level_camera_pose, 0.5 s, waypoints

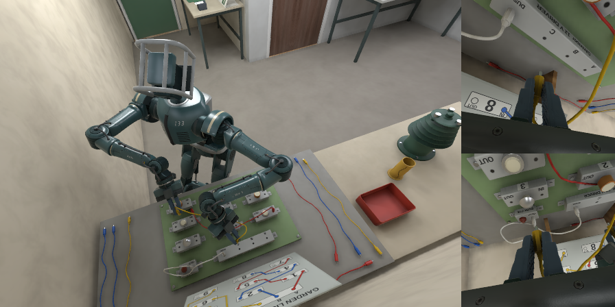R -292 816 316, 26 72 -64, 94 -3 35, 12. L -54 854 207, 42 81 -42, 68 3 73, 12. Base. Camera 1005, -7 80 59, 100 9 0
R427704329526572436594497535012 L487713302542581458568503573012 B500500500

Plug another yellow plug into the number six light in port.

R433729334523575438594500535000 L488729302547579460565500576000
